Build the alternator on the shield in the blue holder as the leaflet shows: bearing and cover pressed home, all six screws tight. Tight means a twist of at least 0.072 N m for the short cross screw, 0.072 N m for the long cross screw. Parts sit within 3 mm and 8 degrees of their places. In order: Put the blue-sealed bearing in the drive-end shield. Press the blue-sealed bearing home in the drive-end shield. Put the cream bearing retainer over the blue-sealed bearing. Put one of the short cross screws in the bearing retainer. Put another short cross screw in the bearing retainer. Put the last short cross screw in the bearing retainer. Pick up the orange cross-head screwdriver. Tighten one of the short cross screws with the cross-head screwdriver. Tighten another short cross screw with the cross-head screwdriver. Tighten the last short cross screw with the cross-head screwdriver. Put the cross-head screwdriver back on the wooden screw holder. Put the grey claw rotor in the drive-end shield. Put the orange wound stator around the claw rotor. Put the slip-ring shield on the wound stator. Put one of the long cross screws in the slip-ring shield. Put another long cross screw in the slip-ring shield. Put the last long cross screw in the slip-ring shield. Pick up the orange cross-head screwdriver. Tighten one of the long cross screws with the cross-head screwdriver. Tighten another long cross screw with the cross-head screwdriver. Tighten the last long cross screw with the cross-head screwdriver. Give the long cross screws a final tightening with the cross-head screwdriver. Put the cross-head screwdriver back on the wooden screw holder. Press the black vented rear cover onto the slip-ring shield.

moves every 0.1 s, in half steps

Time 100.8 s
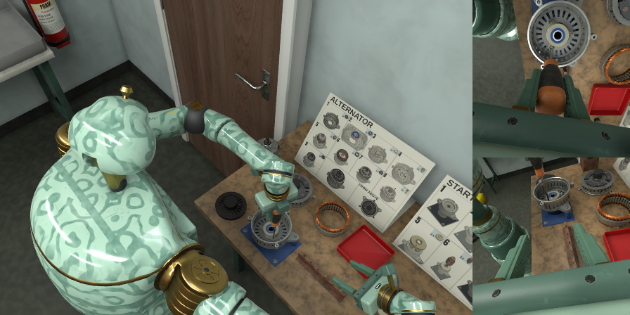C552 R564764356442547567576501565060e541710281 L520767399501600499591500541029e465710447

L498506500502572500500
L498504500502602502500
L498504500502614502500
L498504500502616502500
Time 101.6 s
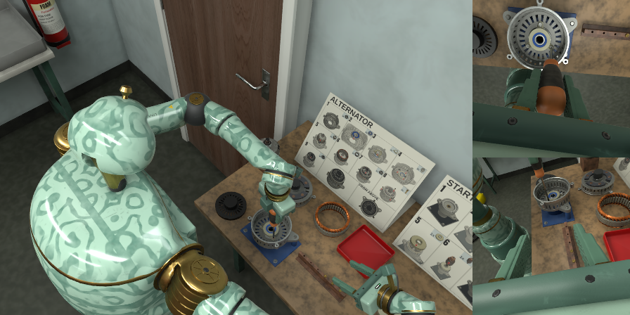C552 R563764356442547567576500565060e541710281 L520767399499600499554500416029e467701446

L500504502502616500500
L500504500502616500500
L500504500502618500500
L500504500502618500500
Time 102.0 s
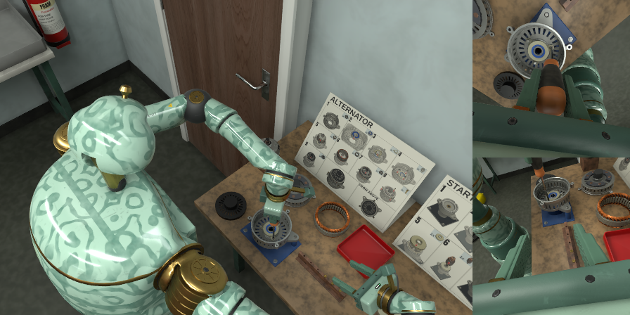C552 R563764356442547567576501565060e541710281 L520767399498600500462500408029e467696445

L500504500500618500500
L500504500500618500500
L500504500500618502500e500492498
L500504500500618502500
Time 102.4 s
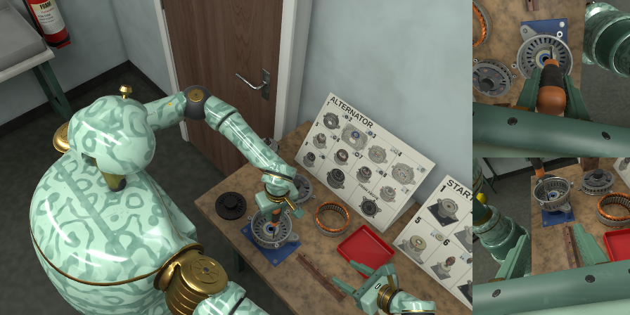C552 R563764356442547567576501565060e541710281 L520767399499600501405500470029e468693444

L500504500500618502500
L500504500500618502500
L498504498500618500500
L498504498500616500500
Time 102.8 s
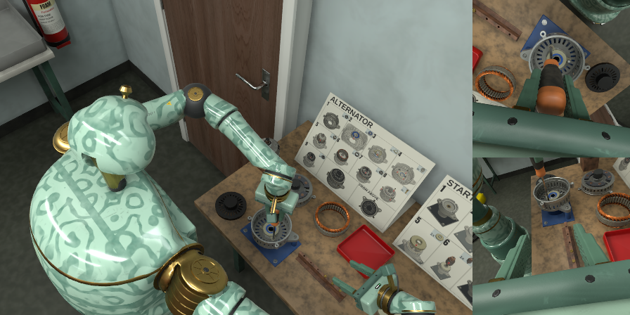C552 R563764356442547567576500565060e541710281 L520767399501600501415500553029e468690443

L498504498500618502500
L500504498500610502500e500500500
L498504498500570502500
L498504500500526502500
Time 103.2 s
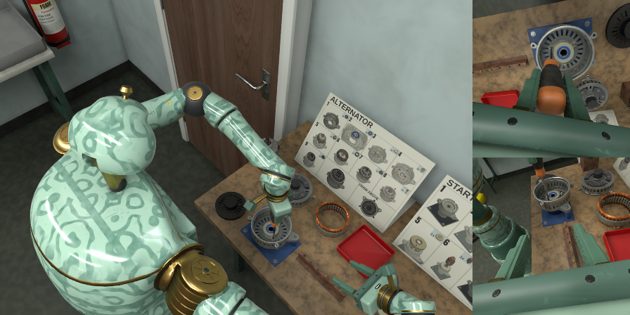C552 R564764356442547567576501565060e541710281 L520767399501600501471500596029e468688443

hold
hold
L498490500500498500500
L498480500500490500500
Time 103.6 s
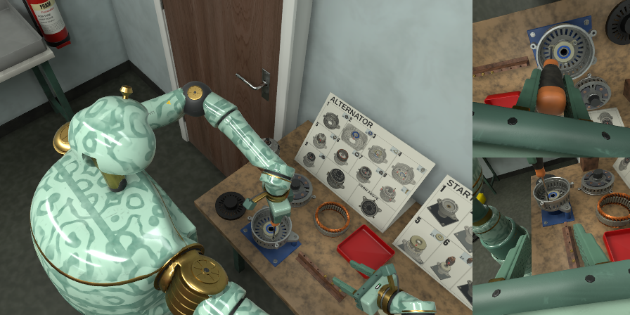C552 R564764356442547567576501565060e541710281 L520766399502600501472500596029e468688443

L498480500500468500500
L498492500498442500500
L498498500498416500500
L498500500498398498500
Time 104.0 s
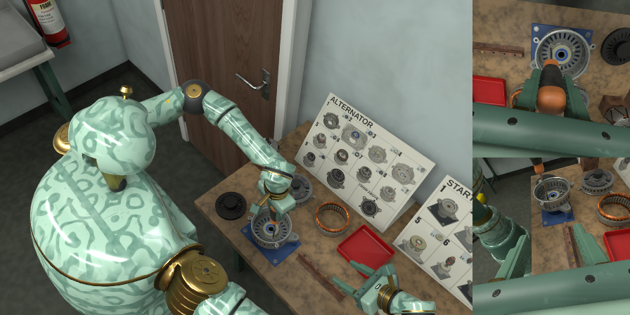C552 R564764356442547567576501565060e541710281 L520764399501600501436500577029e467687443

L500500500500390498500
L500500500500388498500
L498500500498388498500
L498500500498388498500e500518506
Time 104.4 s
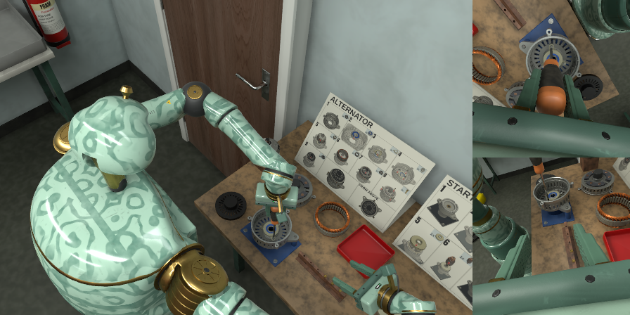C552 R564764356442547567576501565060e541710281 L520764399500600502401500515029e467689444

L498500500498388498500
L498500500500388498500
L498500500500388500500
L498500498498388500500
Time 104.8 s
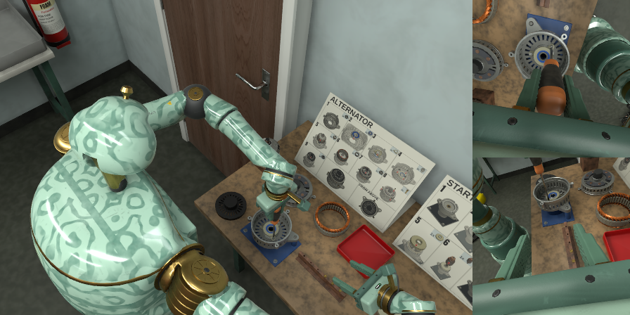C552 R564764356442547567576501565060e541710281 L520765399499600501430500429029e467693444

L500500500498388498500
L500500500500388498500
L498500498500388498500
L498500498500388498500e498524504
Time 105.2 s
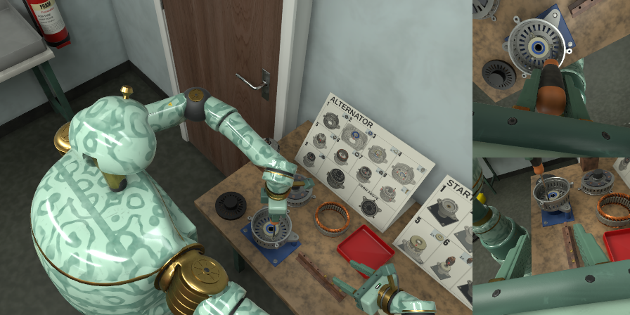C552 R564764356442547567576501565060e541710281 L520765399499600500496500400029e467696445

L500498500498388498500
L500500500498388500500
L498500500500388500500
L498500498500388498500
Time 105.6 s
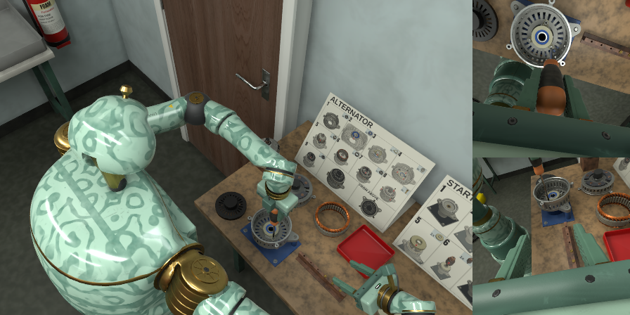C552 R564764356442547567576501565060e541710281 L520765399499600499579500438029e466701446

L500500500498388498500
L498500500498388500500
L500500500498388500500
L500500498500394498500
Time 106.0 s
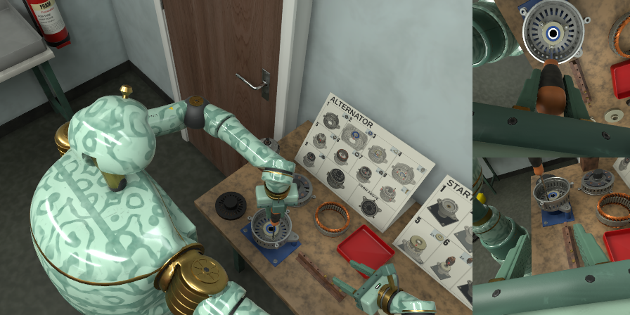C552 R564764356442547567576501565060e541710281 L520765399500600498600500507029e466706447

L498506500500434498500
L498514500500480500500
L498512500500514500500
L498506500500538500500
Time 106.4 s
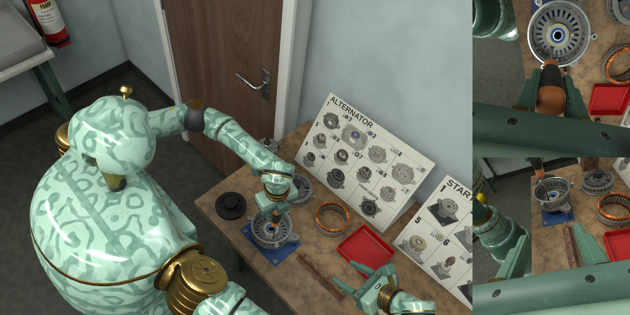C552 R563764356442547567576500565060e541710281 L520767399501600499591500541029e465708447

L498506500500570502500
L500504500502596502500e504490496
L498504500502608502500
L498504500502612502500
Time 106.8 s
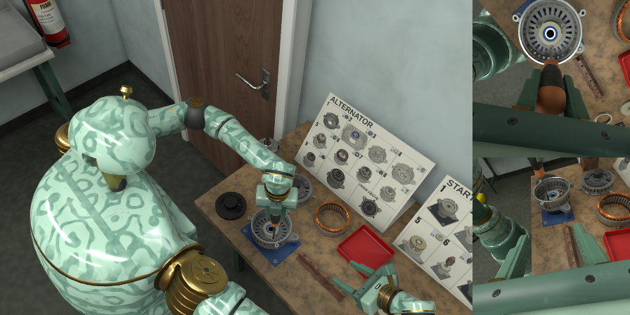C552 R564764356442547567576501565060e541710281 L520767399500600498598500479029e466705447

L498504502502612500500
L498504502502612500500
L500504502502612502500
L500504500502610500500
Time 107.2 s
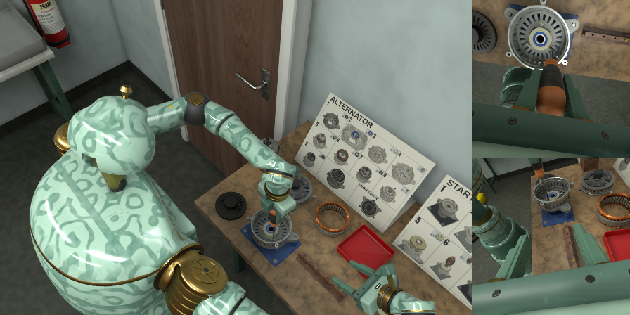C552 R563764356442547567576500565060e541710281 L520767399499600499559500420029e467700446

L498504500502610500500
L500504500502612500500
L500504502502612500500
L500504502500612500500
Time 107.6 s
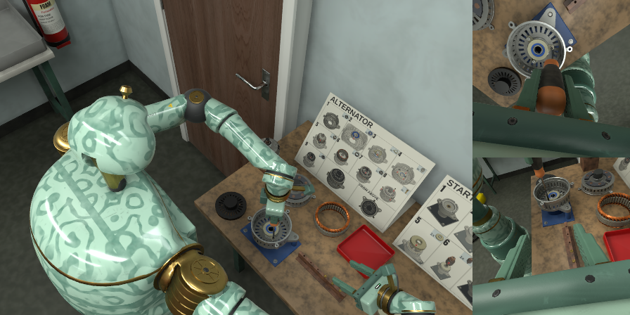C552 R563764356442547567576500565060e541710281 L520767399498600500472500404029e468695444

L500504502500612500500e502494498
L500504500502612500500
L500504500502612500500
L500504500500612502500
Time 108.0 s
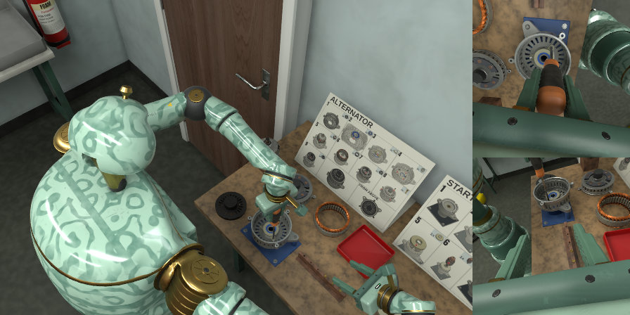C552 R563764356442547567576500565060e541710281 L520767399499600502411500455029e468693444

L500504500500612502500
L500504500500612500500
L500504498500612500500
L500504498500604502500
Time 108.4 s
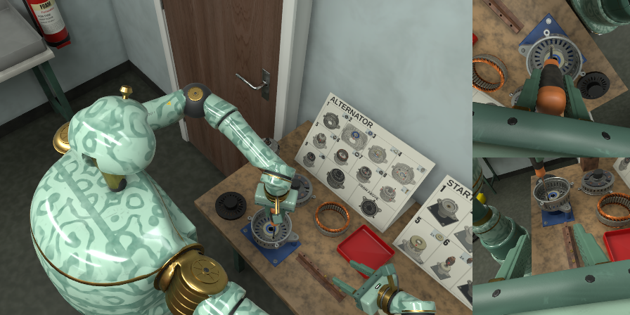C552 R563764356442547567576500565060e541710281 L520767399500600501406500535029e468690443

L500504498500566502500
L498504498500526500500
hold
L498504500
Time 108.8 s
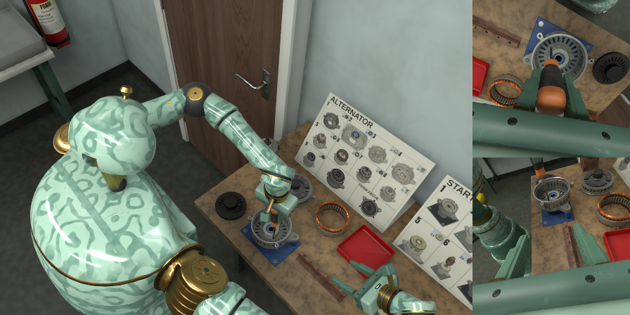C552 R563764356442547567576501565060e541710281 L520767399501600502420500560029e468689443

hold
L498500500498496500500
L498496500500488500500
L500486498500488500500
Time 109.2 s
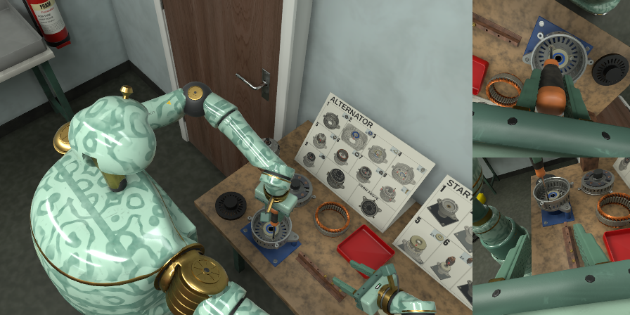C552 R564764356442547567576501565060e541710281 L520767399501600502417500556029e468689443

L500476500500484502500
L500478504498450500500e498498506
L500486506498412498500e497508510
L501490510500396498500
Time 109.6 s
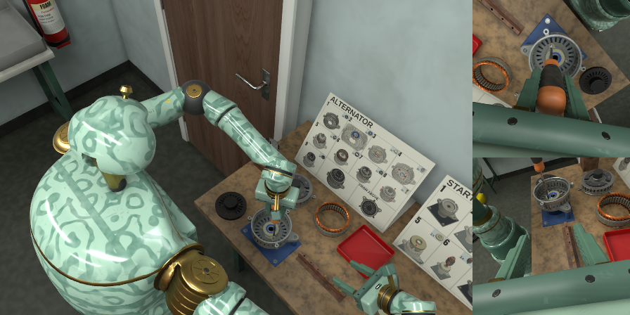C552 R564764356442547567576500565060e541710281 L520763400500600501402500522029e467688444

L503488516500392500500
L507486520498392498500
L507490522500394498500
L505490524500394498500
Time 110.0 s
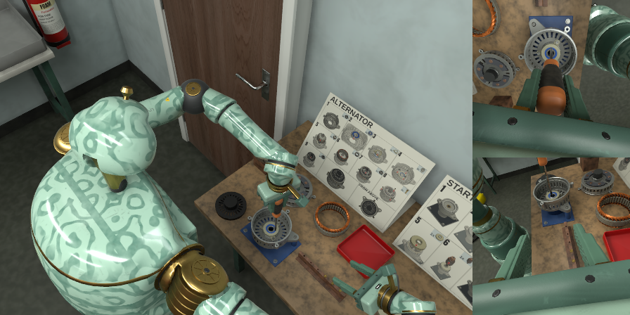C552 R564764356442547567576500565060e541710281 L521761403499600501411500454029e466689446

L506492526500392498500
L507494524500392498500
L507496522500392498500
L505498520500392498500
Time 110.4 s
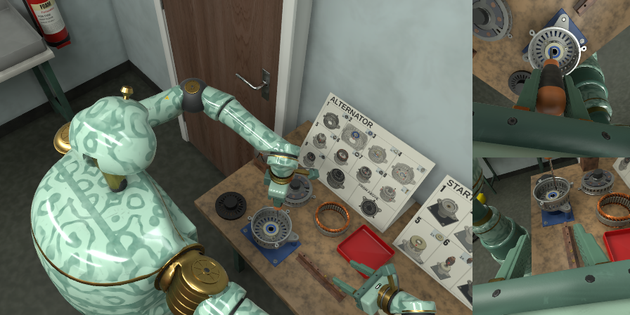C552 R564764356442547567576501565060e541710281 L523760409499600501482500402029e465690449

L505500518498392498500
L503502512498394498500
L502504508500400498500e496520508
L500502504500438500500e498518504
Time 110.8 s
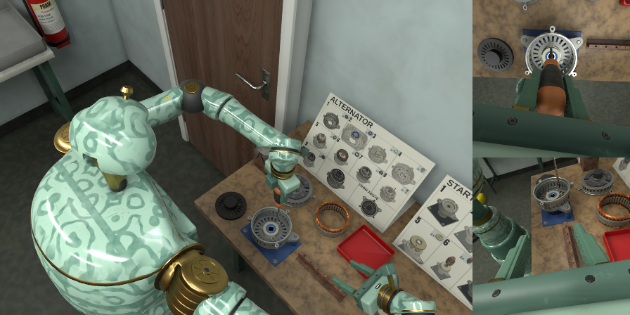C552 R564764356442547567576501565060e541710281 L524760412499600499550500413029e464694451

L498500500500478500500
hold
L500500500500500500500
hold
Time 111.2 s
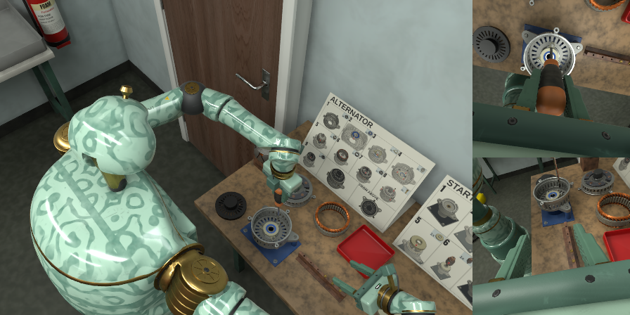C552 R564764356442547567576501565060e541710281 L524760412499600499565500424029e464695451

hold
L500504500500498500500
L502510500
L502514500500498500500
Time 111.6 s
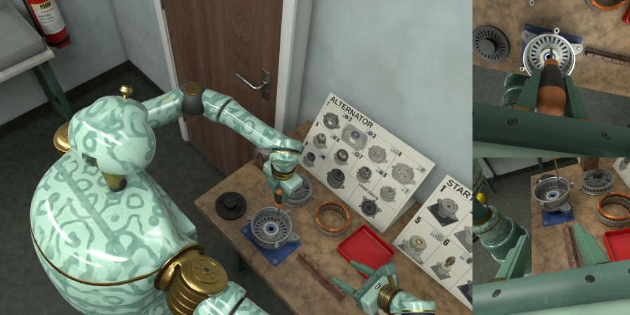C552 R564764356442547567576501565060e541710281 L524761412499600499566500425029e465696450

L502512500
L502508498500498500500
L500506498
L500510500
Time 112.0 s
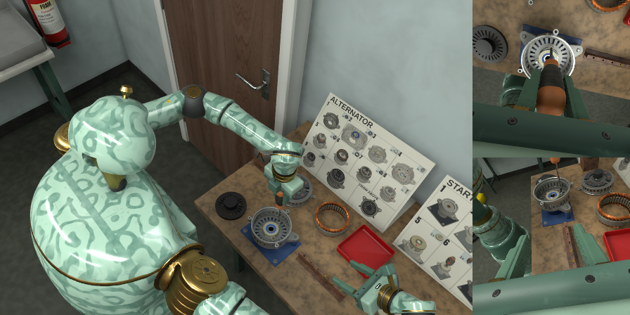C552 R564764356442547567576501565060e541710281 L525764412498600499567500426029e465697450

L498514500500502500500
L498512500500516500500
L498504500500538500500
L500502500500572500500
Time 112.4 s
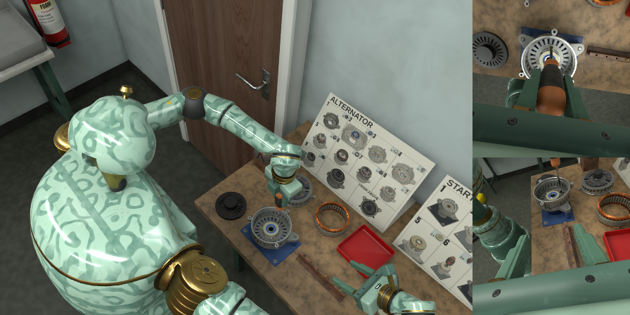C552 R564764356442547567576501565060e541710281 L525766412498600499560500420029e465698449

L500500500502600500500
L500500500502612500500
L500500502500616500500
L500500502500616500500
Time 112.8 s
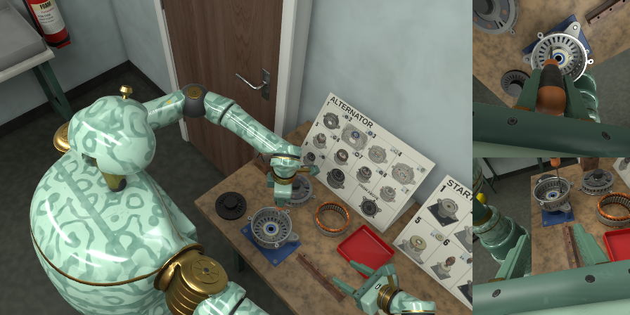C552 R564764356442547567576501565060e541710281 L525766412498600500480500402029e466695448

L500500500502616500500
L500500500502616500500
L500500500502614500500
L502500500500614500500
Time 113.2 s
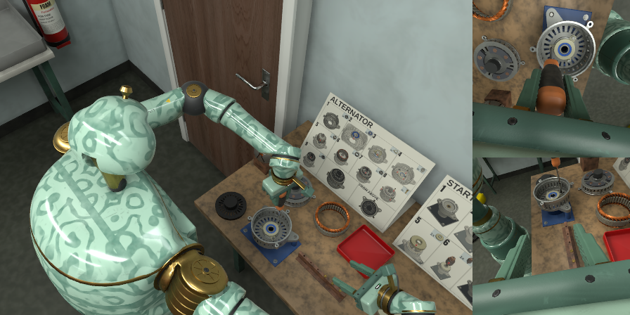C552 R564764356442547567576501565060e541710281 L525766413499600502412500452029e466692448

L502500500500616502500e500500500
L502500500500616500500
L500500500500616500500
L500500500500614500500
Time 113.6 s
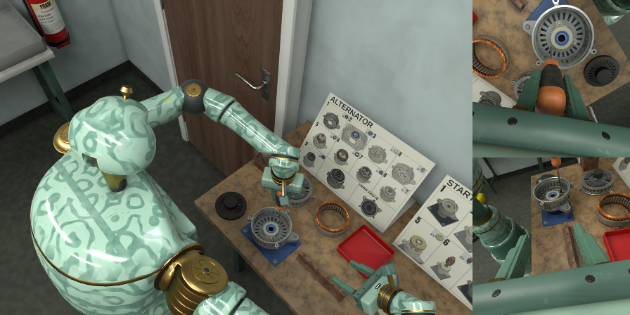C552 R564764356442547567576501565060e541710281 L525766413500600502407500536029e466691448

L500500498500614500500
L500500498502616502500
L500500498502608502500
L500500500500566500500
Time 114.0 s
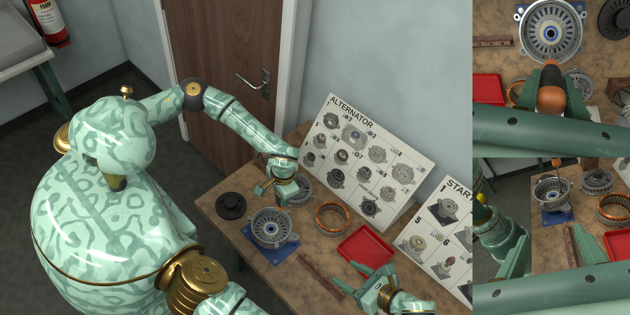C552 R564764356442547567576501565060e541710281 L525766412501600501465499594029e466689447

L498500500498524500500
hold
L500500498500500500500
hold
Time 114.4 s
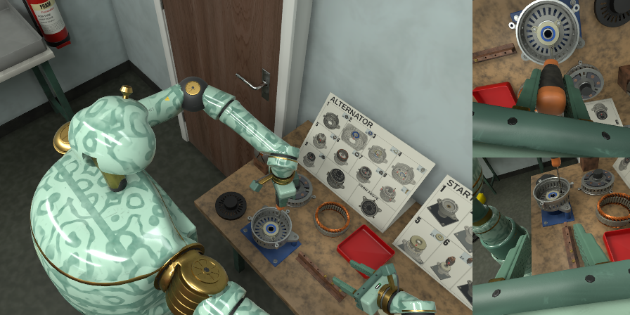C552 R564764356442547567576501565060e541710281 L525766413502600501475500597029e466688447

L500498500
L498488500498496500500
L498478500498488500500
R498498500 L500482500500468500500
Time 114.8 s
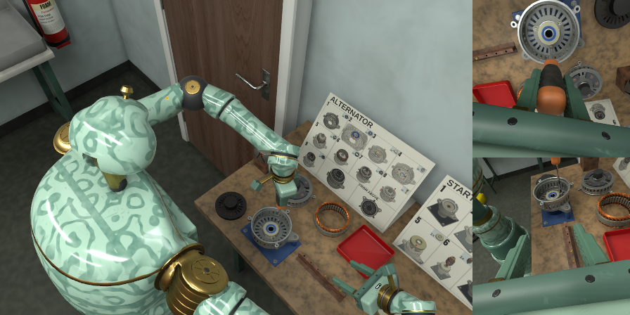C552 R564764356442547567576501565060e541710281 L525765412501600500473500596029e465687448

L500494500500442500500
L500500500500416498500
L498500502500398498500
L498500500498390498500
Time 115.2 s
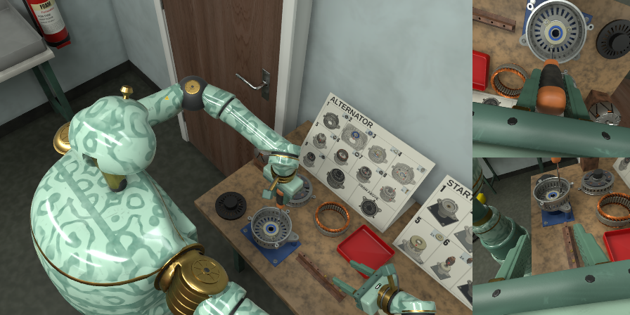C552 R564764356442547567576501565060e541710281 L525764413501600502423500564029e466687447

L498500500498388498500
L498498500500388498500
L498498500500388498500e500516504
L498500498498388498500
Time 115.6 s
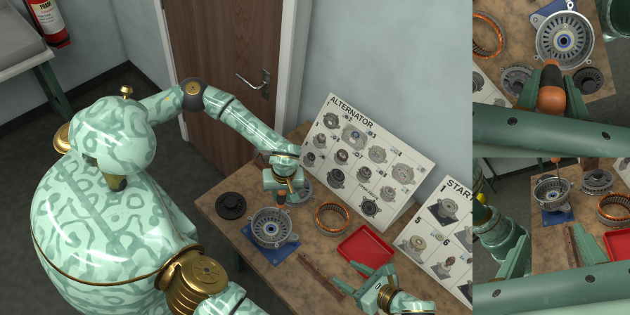C552 R564764356442547567576501565060e541710281 L525764413500600502401500485029e466690448

L498500500498388498500
L500500500500388498500
L500500500500388498500
L498500498498388498500
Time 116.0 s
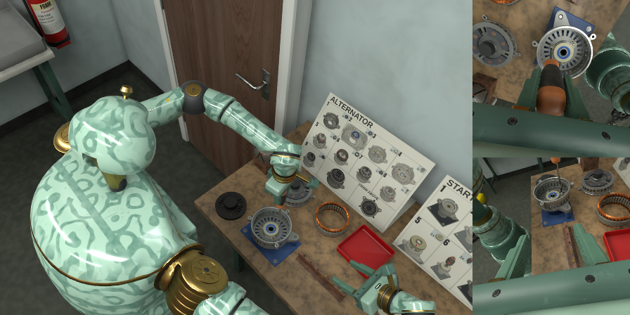C552 R564764356442547567576501565060e541710281 L525764412499600501445500416029e466692448

L498500500498388498500
L498500500500388498500
L500500500500388500500
L500498500498388500500
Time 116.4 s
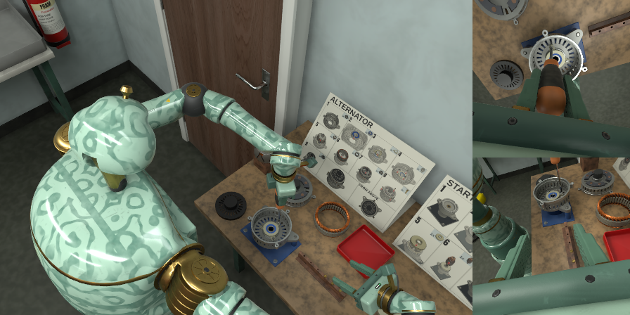C552 R563764356442547567576501565060e541710281 L525764412498600500526500403029e465695449

L500498500500388498500
L498500500500388498500
L498500498500388498500
L498500498498388498500
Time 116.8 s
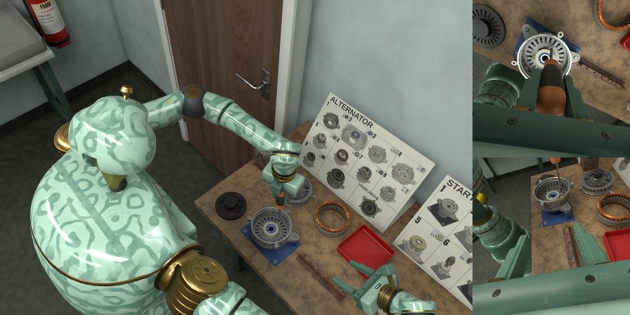C552 R563764356442547567576501565060e541710281 L525764412499600499589500455029e465698450

L498500498498388498500
L500500500498388500500
L500500500500396500500
L498506500500434500500
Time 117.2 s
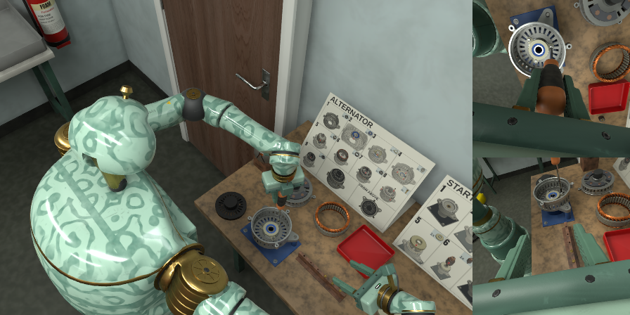C552 R563764356442547567576501565060e541710281 L525765412500600498597500526029e464702451

L498514500
L498512500500514500500
L498504500500540500500
L498502500500572500500
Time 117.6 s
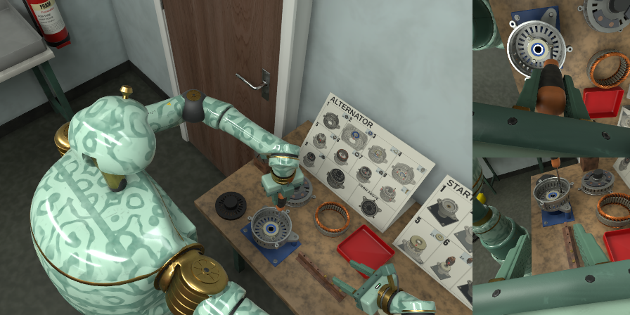C552 R563764356442547567576501565060e541710281 L525766412500600499595500531029e464703451

L498502500500600502500
L500502500502614502500
L498502500502616502500
L498502500502616500500e502490496
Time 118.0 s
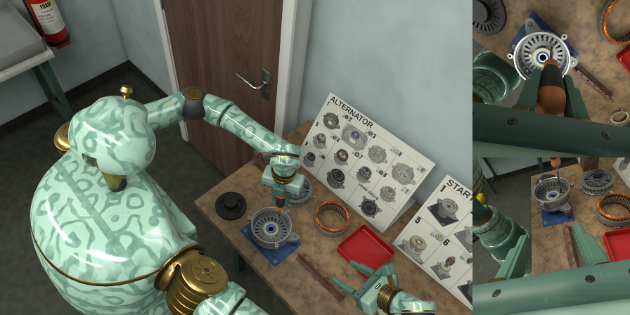C552 R563764356442547567576501565060e541710281 L525766412499600498589500454029e465699450

L498502500502616500500
L500502500502616502500
L500502500502614502500
L500502500500614500500
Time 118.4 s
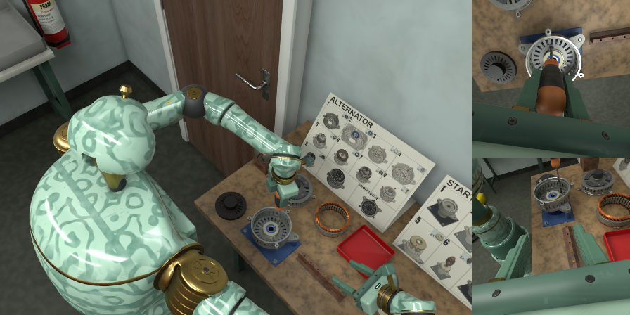C552 R563764356442547567576501565060e541710281 L525766412498600500523500403029e466696448

L500502502500616500500
L500502500500616500500
L500502500502616500500
L500502500502616500500
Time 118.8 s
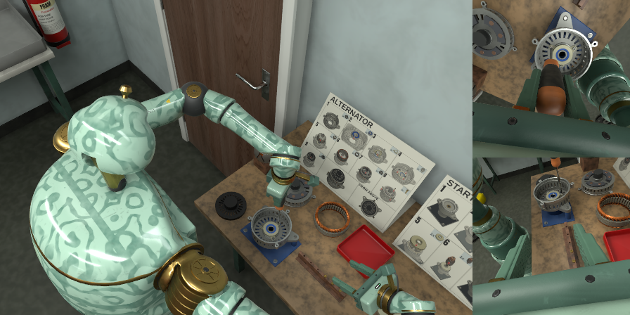C552 R563764356442547567576501565060e541710281 L525766413498600501441500419029e466693448

L500504500500616502500
L502504500500616502500e500502500
L500504500500616502500
L500504500500616500500
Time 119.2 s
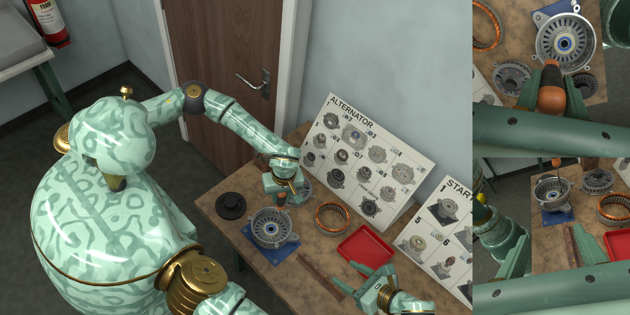C552 R563764356442547567576501565060e541710281 L525766413499600502400499493029e466691447

L500504500500616500500
L500504498500616502500
L500504498500616502500
L500504498500616502500
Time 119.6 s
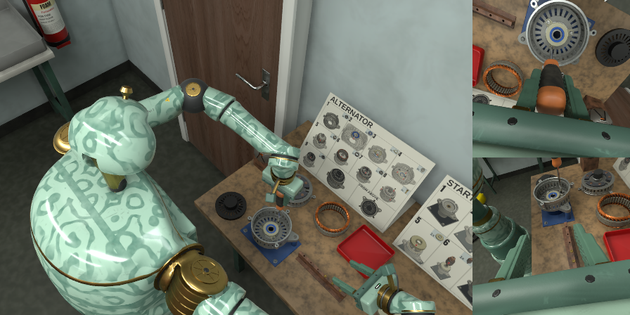C552 R563764356442547567576500565060e541710281 L525767413501600501430500571029e466689447

L498504498500608502500
L498504498500568500500
L498504498500526500500
hold
